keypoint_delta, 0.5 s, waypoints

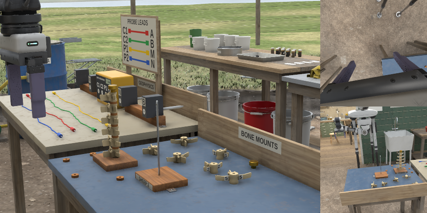R -231 174 872, 0 100 0, -52 0 85, 110. Base. Camera 546, -1 21 98, 100 3 0

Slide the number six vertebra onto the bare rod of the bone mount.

R501501502501499500501499500 B598539501
